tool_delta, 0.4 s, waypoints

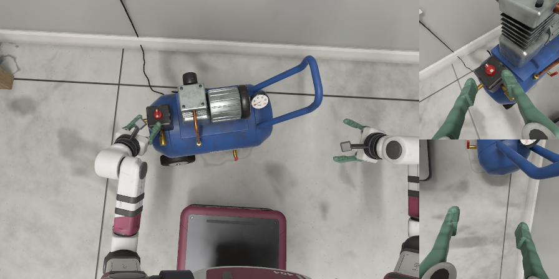R 404 875 166, -22 93 28, 24 -23 94, 100. L -186 885 220, 26 70 66, 93 0 -36, 46. Camera 1352, 0 98 19, 100 0 0

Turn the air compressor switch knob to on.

R498499506500500500500 L495499505
